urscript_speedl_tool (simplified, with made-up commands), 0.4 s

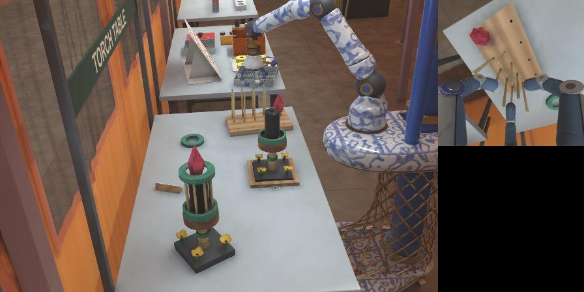R 109 794 1943, 0 100 1, -79 0 -61, 47, tips 0 -32 133, 28 15 132, -28 15 132. Base. Camera 985, -3 49 87, 100 6 0

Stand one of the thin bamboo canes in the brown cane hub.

speedl(in_tool([-0.003, -0.001, 0.001, 0.00, 0.00, 0.00]), a=5)
rq_move(169)
set_thumb([0.000, 0.000, 0.000])
set_index([0.000, 0.000, 0.000])
set_middle([0.000, 0.000, 0.000])
set_base([0.000, 0.000, 0.000])
